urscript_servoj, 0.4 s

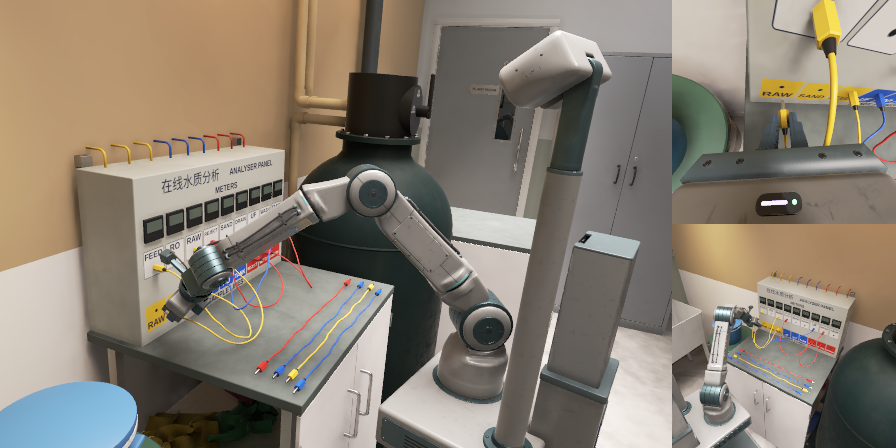R joints -39 39 6 86 -61 41 64, 634 379 85, 68 -7 -73, 25 -91 32, 14. Torso joints 446. Base. Camera -225 942 605, 57 -77 -28, -79 -61 7
servoj([-0.6763, 0.6856, 0.1120, 1.4940, -1.0616, 0.7130, 1.1097])
rq_move(223)
set_torso([0.446])
set_base([0.000, 0.000, 0.0000])

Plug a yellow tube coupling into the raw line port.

servoj([-0.6679, 0.7170, 0.1170, 1.4388, -1.0438, 0.7325, 1.0842])
rq_move(255)
set_base([0.000, 0.000, 0.0003])
